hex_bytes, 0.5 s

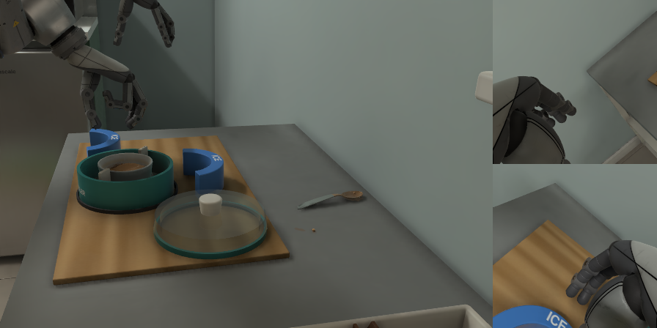R -247 269 911, 0 100 -1, 96 1 28, 44, tips 14 21 134, 25 81 135, 7 81 135, -11 43 71. L -248 162 1235, 0 100 0, -99 0 -11, 104, tips 9 10 133, 25 -112 135, 6 -113 135, -11 -113 131. Base. Camera 1118, 1 36 93, 100 -2 0

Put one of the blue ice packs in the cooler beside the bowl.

8427FB80B7F88137D19FC7FE82B7FA8007D57FA8007E980080080D7FF8048007FE800800800000800800800800800800800800800800800800800800800
